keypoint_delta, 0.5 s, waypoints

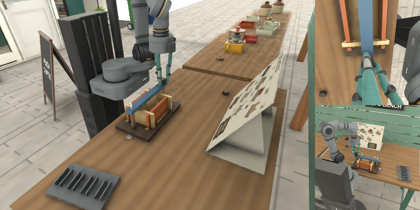R 5 410 805, 0 100 0, -99 0 -15, 33. Base. Camera 546, -2 56 83, 100 4 0

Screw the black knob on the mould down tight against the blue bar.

R499500501476499458528500538
